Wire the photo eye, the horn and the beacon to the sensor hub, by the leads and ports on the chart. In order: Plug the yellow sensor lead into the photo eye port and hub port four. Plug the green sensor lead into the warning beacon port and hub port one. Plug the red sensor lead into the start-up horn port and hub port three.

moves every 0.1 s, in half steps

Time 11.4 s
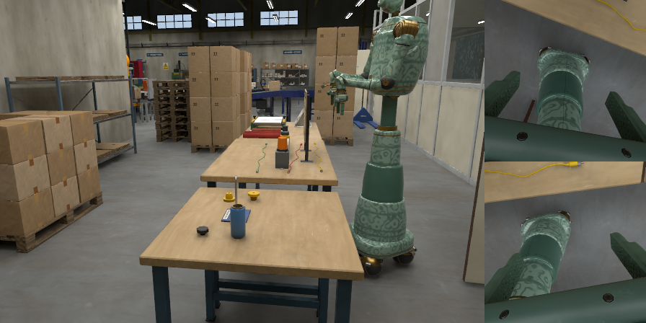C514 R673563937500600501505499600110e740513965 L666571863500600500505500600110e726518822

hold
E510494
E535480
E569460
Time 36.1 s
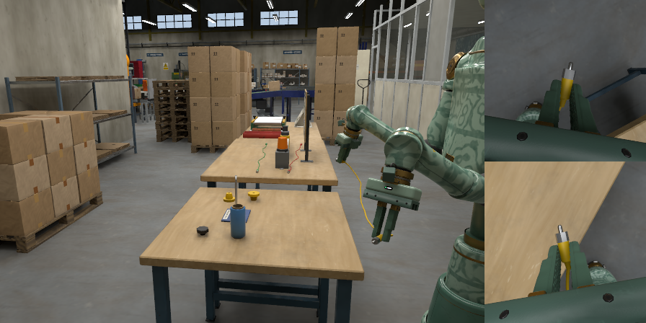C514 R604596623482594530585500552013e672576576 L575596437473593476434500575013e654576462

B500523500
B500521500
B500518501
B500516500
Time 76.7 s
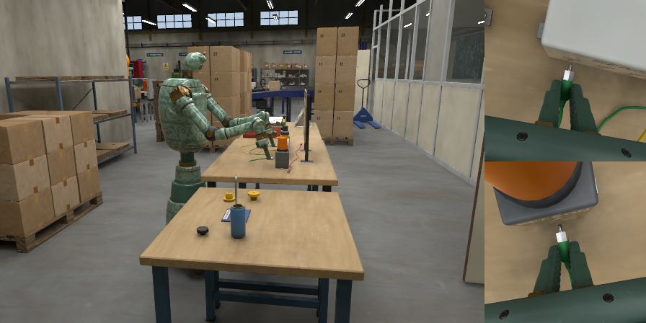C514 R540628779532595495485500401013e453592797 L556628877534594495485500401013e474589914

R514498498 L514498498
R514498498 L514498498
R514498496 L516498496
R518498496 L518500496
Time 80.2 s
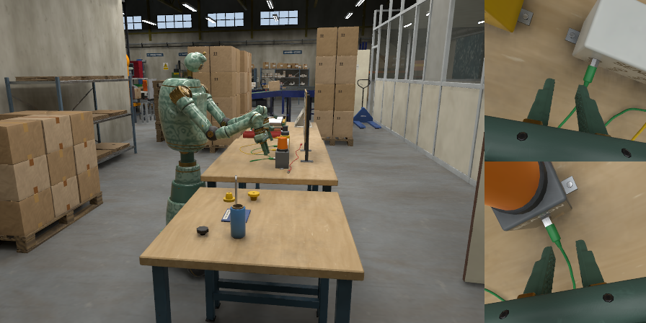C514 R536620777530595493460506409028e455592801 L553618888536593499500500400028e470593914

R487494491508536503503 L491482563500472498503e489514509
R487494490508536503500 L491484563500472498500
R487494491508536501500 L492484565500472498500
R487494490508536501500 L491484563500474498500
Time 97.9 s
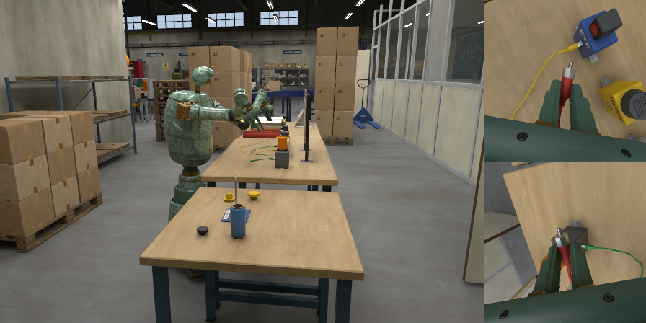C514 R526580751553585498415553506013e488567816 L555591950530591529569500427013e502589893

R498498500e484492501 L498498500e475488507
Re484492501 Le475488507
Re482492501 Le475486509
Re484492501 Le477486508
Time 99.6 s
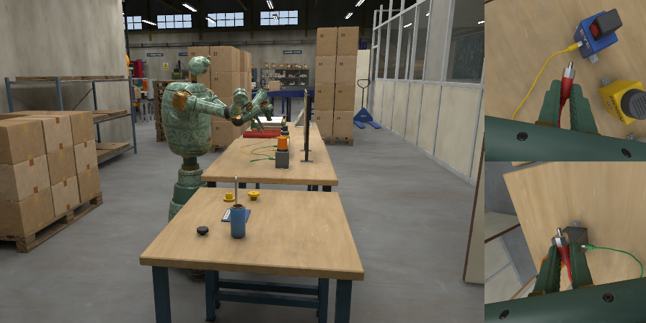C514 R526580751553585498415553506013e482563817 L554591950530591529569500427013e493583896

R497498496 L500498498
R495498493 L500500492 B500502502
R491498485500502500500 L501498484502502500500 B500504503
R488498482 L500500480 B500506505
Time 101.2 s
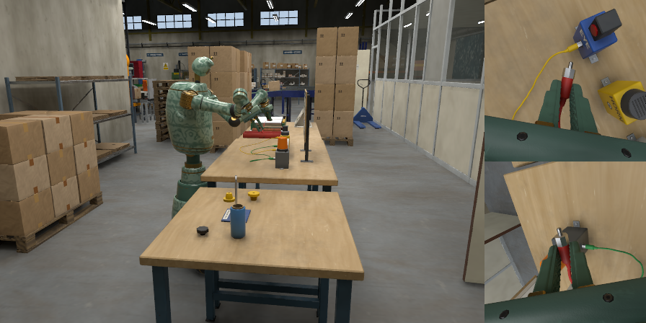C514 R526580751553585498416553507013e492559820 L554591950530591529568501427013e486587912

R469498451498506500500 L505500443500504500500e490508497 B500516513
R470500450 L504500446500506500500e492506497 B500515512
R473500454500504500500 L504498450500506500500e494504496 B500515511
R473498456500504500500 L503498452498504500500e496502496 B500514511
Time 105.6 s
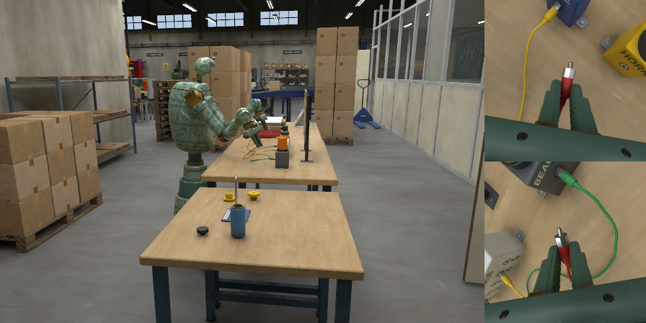C514 R528613801546589497432533434013e469604853 L548609942541590514532501405013e470605940

R517522592486468510500e466518529 L494528482498520500500
R522516594488468512500e470518512 L496532476500520500500
R524510598488468512500e476516498 L498534472500520498500
R526506598488468512500e486510494 L500534470498520498500
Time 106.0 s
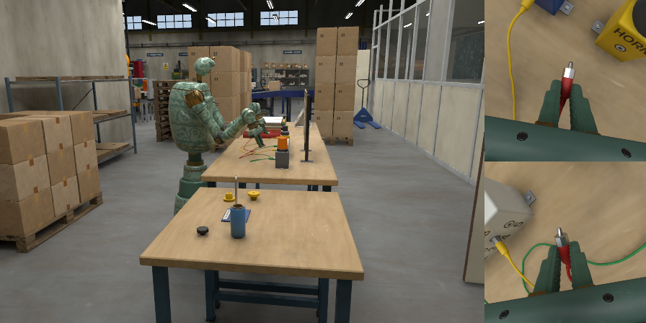C514 R532617821539592497448520417013e462608856 L547616937542590508518500402013e466609945

R528504598490468512500e500500498 L506528470498520500500
R530502598490466512500e510492512 L509526468500520500500
R532500597488466510500e516486514 L513522468500522500500
R530502594488468510500e520486506 L514520470500522500500
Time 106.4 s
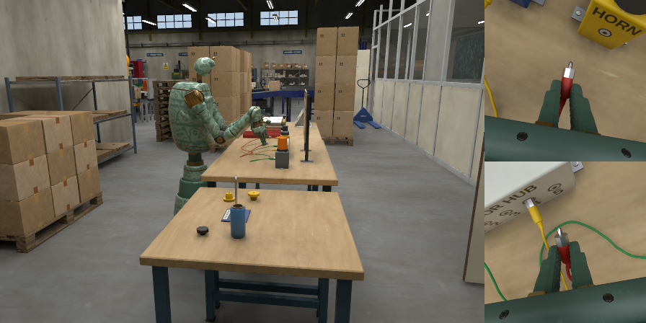C514 R538618842531595498469508405013e463607858 L549622930543590501503500400013e467610950

R529504584488470512500e526482502 L516516470498520498500
R529510564492476518500 L518516470498518498500
R527514544500486526500 L520516474500516500500
R522518528507496532500 L522516480500512500500
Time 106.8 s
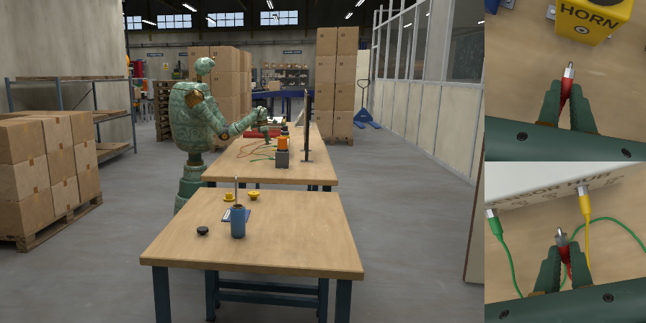C514 R544620856521598496484499401013e471601860 L552625925543590496490500400013e470609953

R520520516507500532500 L524512484498508498500
R516516510504500528500 L520510490
R510510504502500520500 L514506494500502500500
R506506502502500512500 L508502498
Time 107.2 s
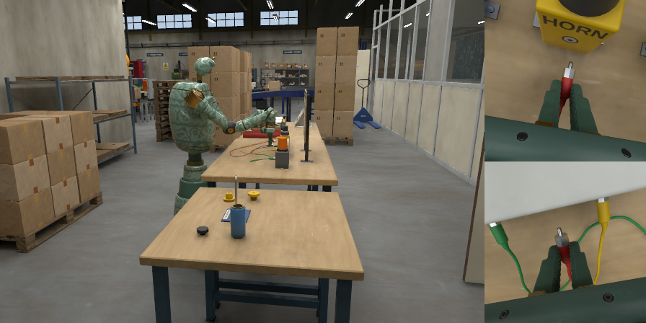C514 R548624859497600500485500401013e480591861 L557628921543590493485500401013e473607954

hold
L500498500
hold
hold
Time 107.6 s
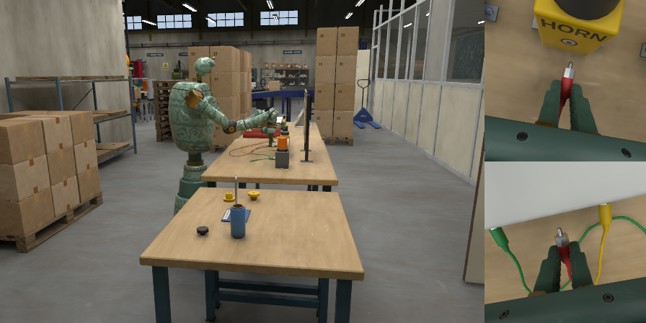C514 R548625859495600501485500401013e481590861 L558628921543590493485500401013e474606954

R504506494 L508500502500500498500
R510512488 L516500506
R514516484 L518500506
R514514484 L516500506500500498500
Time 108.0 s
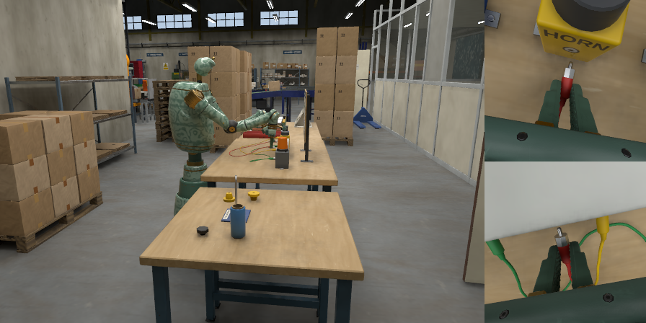C514 R550627857494600501485500401013e483589857 L561628922544590493485500401013e475605955

R514508490 L516498502
R512502496 L514498500
R512500498 L512498498
R514498498 L512500498
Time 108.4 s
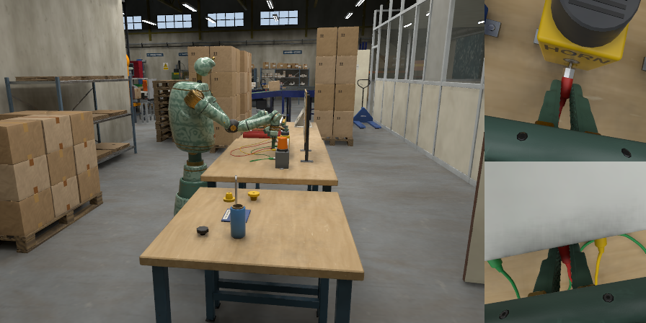C514 R553629855495600501485500401013e485588854 L564628922544589493485500401013e477604955

R514498498 L514498498
R514500496 L518498498
R518500496 L522500496
R522500496 L524500496
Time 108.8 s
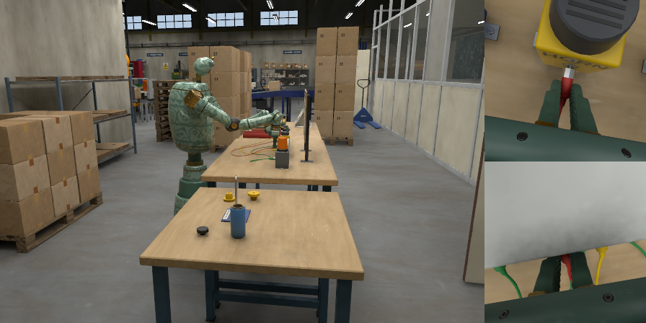C514 R555628855494600501485500401013e487584852 L565628922543590494485500401013e480602955

R526500496 L528500496
R526500494 L528500496
R522500494 L526500496
hold
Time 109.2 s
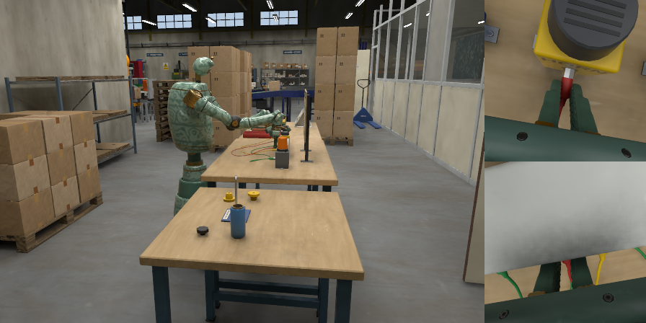C514 R556628855493600501486500401013e489581851 L566628922542591494485501401013e481600954

hold
R512500498 L514502498
R504500498 L504502500e490512514
R500500498 L500502500
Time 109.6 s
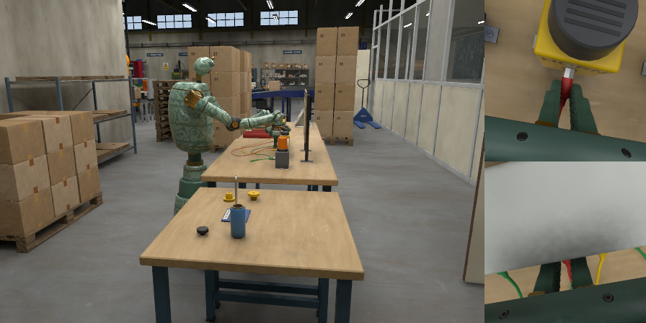C514 R556628855493600501485500401013e488583852 L566628922543590494485500401013e480601955

R496500498 L496502500
hold
hold
R496500498498500500515 L496500500500500500515
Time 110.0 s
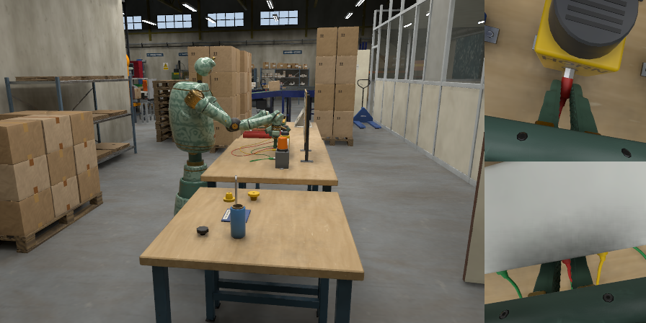C514 R556628855495600501485500401013e487585852 L566628922545589493485500401013e479602956

hold
R498500500
hold
L500500500
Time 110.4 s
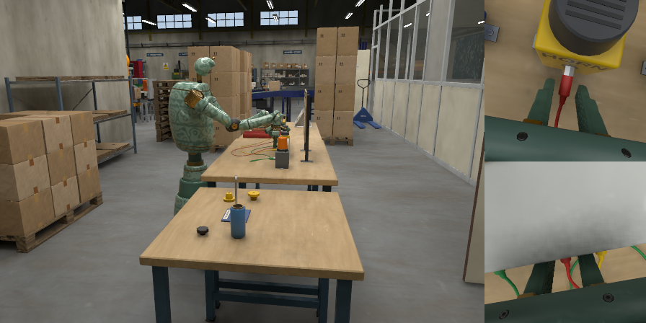C514 R556629855495600500485499401028e487585852 L565629922545589493485500401028e479603956

hold
hold
hold
L500498500e506496514
L500498498e517488538
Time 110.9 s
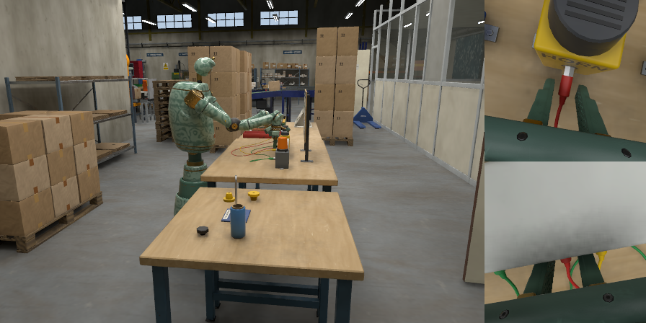C514 R555629855495600500485499401028e487585852 L565629922545589493485500401028e479602957

Le525480554
L500498500e529474558
Le531468558
L498498500e531462554
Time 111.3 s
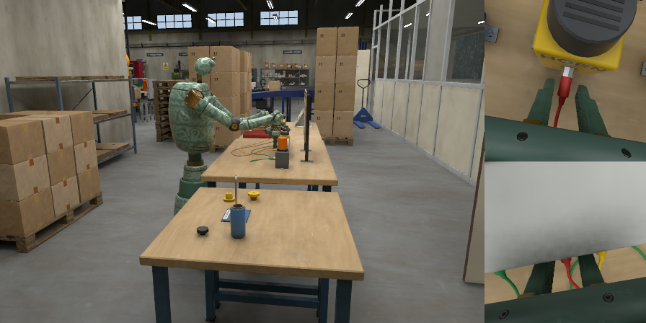C514 R556629855495600500485499401028e487585852 L566629922545589494485501401028e485597969

Le529458550
Le529454544
Re502502482 Le520466530
R500498500e503502466
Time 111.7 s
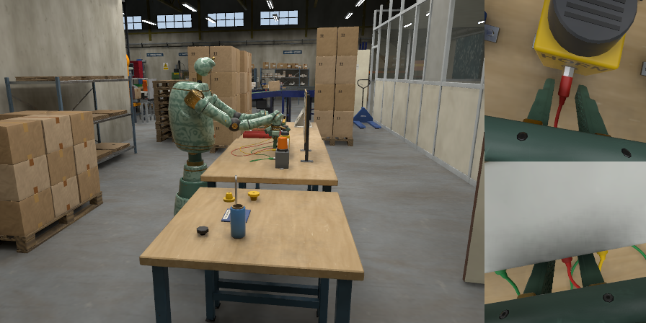C514 R556629855495600500485499401028e487585851 L566629922545589494485501401028e491589977

Re503500458
Re505496456
Re505492456
Re505488456
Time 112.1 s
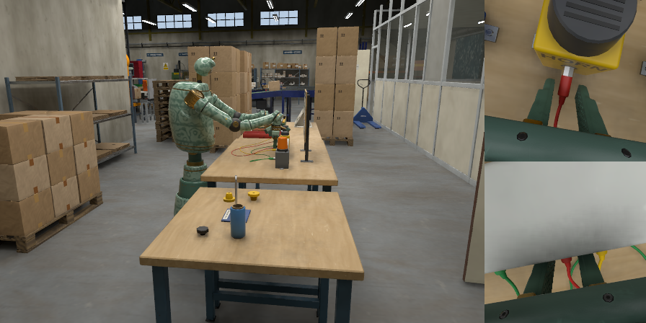C514 R556628855495600500485499401028e488585842 L566628922544589493485500401028e491588978

Re507484456
Re507482458
R498498500e507478460
Re509472462
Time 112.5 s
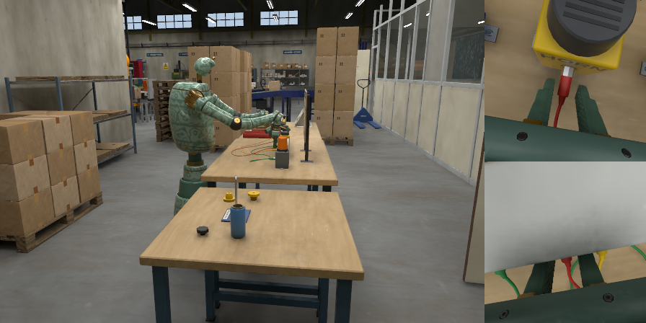C514 R556629855495600500485499401028e490581833 L566628922544589493485500401028e491588978

Re509470464
Re509468468
R498492500 L494494500
R494480498 L490486502
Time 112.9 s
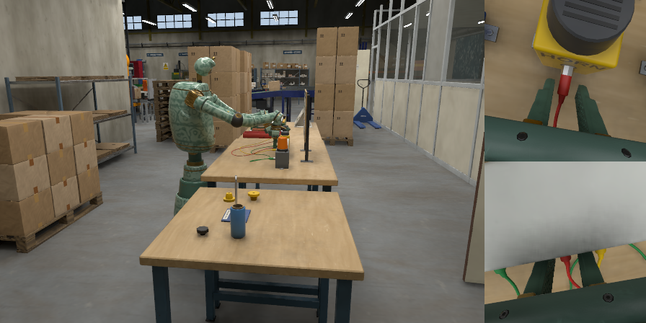C514 R555628855495600500485499401028e491575827 L565628922544589493485500401028e491588978

R484464494502500498500 L478474506
R476450486500500496500e489488446 L468462513
R460446471498500490500e479486420 L460454523
R445448459498500486500 L454450531
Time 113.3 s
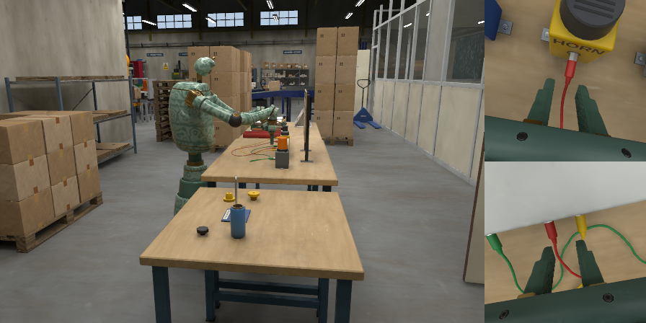C514 R549618851501600499485500401028e489573816 L558620925545589493485500401028e489588983

R433452449498500482500 L449448543
R429456443498500480500 L445450551
R429458441498500480500 L445450555
R429458441498500482500 L445450555
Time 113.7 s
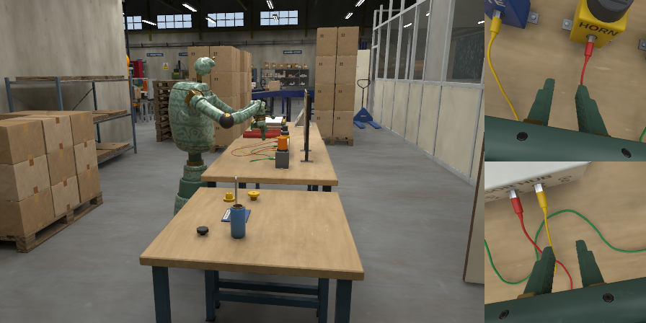C514 R534608839516599498485500401028e476572794 L547609936545589493485500401028e486586995

R431458441496502482500 L447452555
R435460445496502482500 L449456553
R449468457498500486500 L461464541
R466478471498500490500e457492469 L474476528
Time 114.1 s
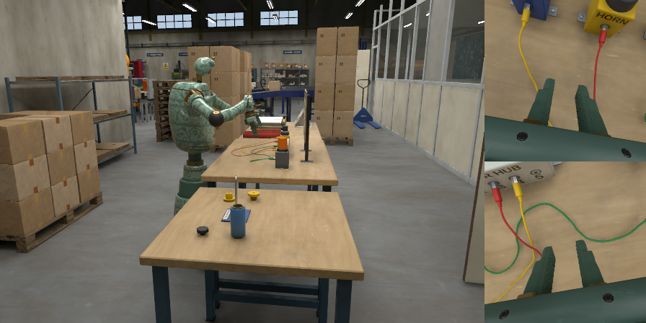C514 R523602830527596496485500401028e462567780 L538601945545589493485500401028e481580999

R484488484 L488488516
hold
R500498498
hold
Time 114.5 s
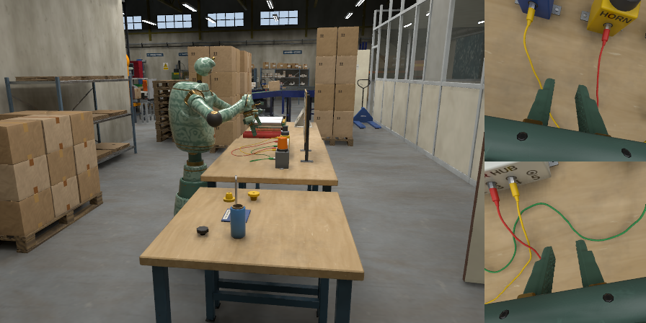C514 R521600828529596495485500401028e459567778 L536600947544589493485500401028e481579999

hold
hold
R500500500
hold
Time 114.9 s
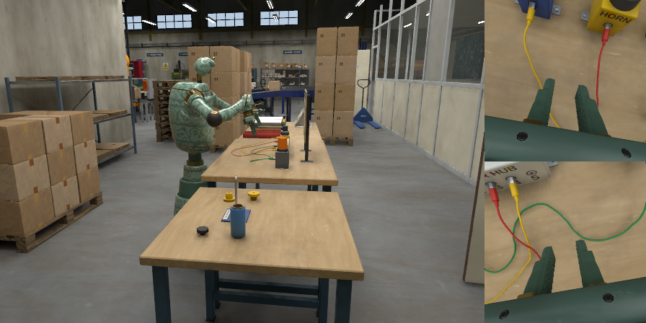C514 R521600827529596495485500401028e459567778 L536600947544589493485500401028e481579999

R500500500 L498498500
hold
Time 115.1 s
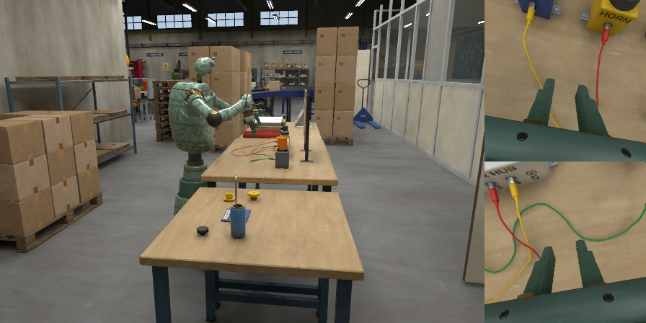C514 R521600827529596495485500401028e459567778 L536600947544589493485500401028e481579999

hold
hold
hold
hold
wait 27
done
